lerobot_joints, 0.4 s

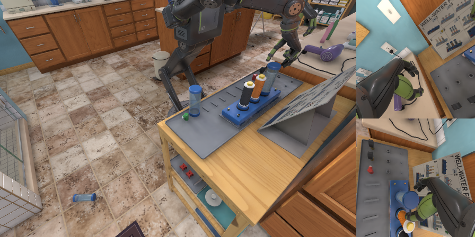R joints 117 6 -123 64 -51 60 171, 560 -8 1009, -18 -28 -94, 57 75 -33, 73, tips 15 2 125, 24 90 125, 6 90 125, -10 40 63, -22 40 56. L joints 103 71 -87 113 74 -73 43, 495 321 1048, 4 0 -100, -100 0 -4, 41, tips 15 -19 124, 23 -74 126, 6 -75 126, -10 -40 66, -22 -39 60. Torso joints 386. Base. Camera 861 -816 1379, -57 42 -70, 62 78 -3
{"right_j1.pos": 116.8, "right_j2.pos": 6.3, "right_j3.pos": -123.4, "right_j4.pos": 63.5, "right_j5.pos": -50.8, "right_j6.pos": 60.2, "right_j7.pos": 171.1, "right_grip.pos": 76, "right_thumb_x.pos": 15.3, "right_thumb_y.pos": 2.0, "right_thumb_z.pos": 124.6, "right_index_x.pos": 24.1, "right_index_y.pos": 90.5, "right_index_z.pos": 125.4, "right_middle_x.pos": 6.4, "right_middle_y.pos": 90.1, "right_middle_z.pos": 125.1, "right_ring_x.pos": -10.1, "right_ring_y.pos": 40.3, "right_ring_z.pos": 62.7, "right_little_x.pos": -21.5, "right_little_y.pos": 39.6, "right_little_z.pos": 56.1, "left_j1.pos": 103.4, "left_j2.pos": 71.4, "left_j3.pos": -87.1, "left_j4.pos": 112.8, "left_j5.pos": 73.5, "left_j6.pos": -73.0, "left_j7.pos": 43.4, "left_grip.pos": 42, "left_thumb_x.pos": 15.4, "left_thumb_y.pos": -19.1, "left_thumb_z.pos": 124.2, "left_index_x.pos": 23.4, "left_index_y.pos": -74.4, "left_index_z.pos": 125.5, "left_middle_x.pos": 6.3, "left_middle_y.pos": -75.0, "left_middle_z.pos": 125.8, "left_ring_x.pos": -9.8, "left_ring_y.pos": -40.2, "left_ring_z.pos": 65.7, "left_little_x.pos": -21.7, "left_little_y.pos": -39.3, "left_little_z.pos": 59.6, "t1.pos": 385.9, "forward.pos": 0.0, "left.pos": 0.0, "turn_left.pos": 0.0}

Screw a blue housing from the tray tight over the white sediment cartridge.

{"right_j1.pos": 112.4, "right_j2.pos": 5.7, "right_j3.pos": -114.8, "right_j4.pos": 55.8, "right_j5.pos": -49.1, "right_j6.pos": 71.2, "right_j7.pos": 140.3, "right_grip.pos": 76, "right_thumb_x.pos": 15.0, "right_thumb_y.pos": 2.9, "right_thumb_z.pos": 124.6, "right_index_x.pos": 24.1, "right_index_y.pos": 90.7, "right_index_z.pos": 125.4, "right_middle_x.pos": 6.3, "right_middle_y.pos": 89.8, "right_middle_z.pos": 125.1, "right_ring_x.pos": -10.2, "right_ring_y.pos": 40.6, "right_ring_z.pos": 65.8, "right_little_x.pos": -20.9, "right_little_y.pos": 39.8, "right_little_z.pos": 58.4, "left_j1.pos": 103.4, "left_j2.pos": 71.4, "left_j3.pos": -87.1, "left_j4.pos": 112.7, "left_j5.pos": 73.5, "left_j6.pos": -73.0, "left_j7.pos": 43.4, "left_grip.pos": 42, "left_thumb_x.pos": 15.3, "left_thumb_y.pos": -18.5, "left_thumb_z.pos": 124.3, "left_index_x.pos": 23.6, "left_index_y.pos": -75.2, "left_index_z.pos": 125.6, "left_middle_x.pos": 6.3, "left_middle_y.pos": -75.3, "left_middle_z.pos": 125.8, "left_ring_x.pos": -9.8, "left_ring_y.pos": -40.2, "left_ring_z.pos": 65.8, "left_little_x.pos": -21.3, "left_little_y.pos": -39.2, "left_little_z.pos": 58.9, "t1.pos": 385.9, "forward.pos": -0.1, "left.pos": -0.1, "turn_left.pos": 0.0}
